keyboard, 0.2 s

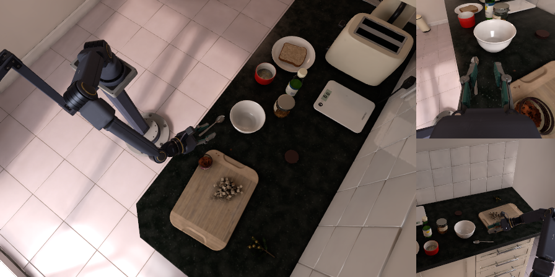R -17 939 344, 75 40 52, 56 1 -83, 36. Camera 1029, -2 95 32, 100 2 0

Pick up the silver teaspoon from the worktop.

> a12 r10 s39 k2 e3 j3 z36
